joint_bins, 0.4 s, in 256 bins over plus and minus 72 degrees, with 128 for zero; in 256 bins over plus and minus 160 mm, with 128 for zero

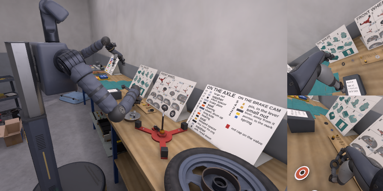R joints 25 30 -36 97 50 -59 11, 534 -98 18, -12 28 -95, 89 46 3, 17, tips 17 23 107, 17 68 108, 6 44 64, -9 41 57, -21 41 52. L joints 81 38 -60 106 56 -97 57, 574 148 319, 0 0 -100, -100 0 0, 96, tips 15 12 123, 21 -106 124, 4 -106 125, -13 -107 122, -28 -104 102. Torso joints 714. Base. Camera -177 -1019 523, 63 70 -34, 75 -66 2

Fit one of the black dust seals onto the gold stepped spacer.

121 148 141 142 143 125 129 38 128 125 129 128 130 129 128 128 130 127 129 130 128 128 129 128 128 128 128 128 128 128 255 128 128 128 128 128 128 128 128 128 128 128 128 128 128 128 128 128 128 128
